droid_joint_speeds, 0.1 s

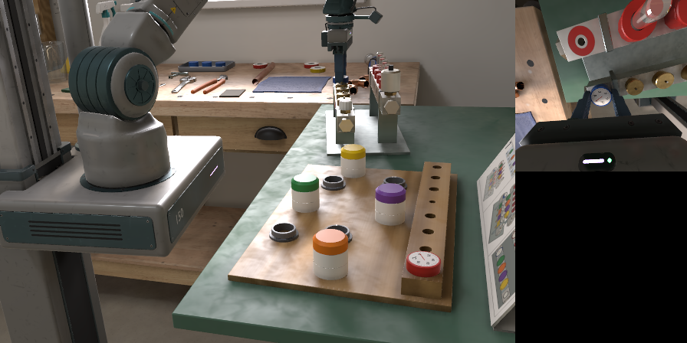R joints -68 52 -16 63 14 67 56, 386 567 105, 0 1 -100, -7 -100 -1, 38. Torso joints 550. Base. Camera 483 -825 397, -21 91 -36, 98 21 -6

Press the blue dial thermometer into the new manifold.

[0.01, 0.06, 0.01, 0.00, 0.01, -0.05, -0.01, 0.75, -0.001, 0.000, 0.000, 0.00]
